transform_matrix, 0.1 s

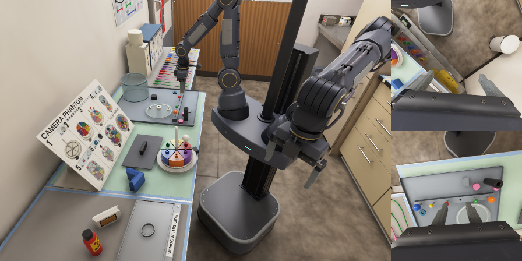R 161 -441 130, 1 1 -100, 73 69 1, 44. L 396 323 307, 0 0 -100, 0 100 0, 110. Base. Camera 854 459 758, -52 -58 -63, -76 64 4
right matrix: -0.686 0.728 0.006 0.161 0.728 0.686 0.006 -0.441 0.000 0.009 -1.000 0.130; gripper: 0.044
left matrix: -1.000 0.000 -0.002 0.396 0.000 1.000 0.000 0.323 0.002 0.000 -1.000 0.307; gripper: 0.110
base: 0.000 0.000 0.000

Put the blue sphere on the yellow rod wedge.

right matrix: -0.527 0.850 0.006 0.122 0.850 0.527 -0.004 -0.498 -0.006 0.003 -1.000 0.124
left matrix: -1.000 0.000 -0.001 0.397 0.000 1.000 0.001 0.323 0.001 0.001 -1.000 0.307
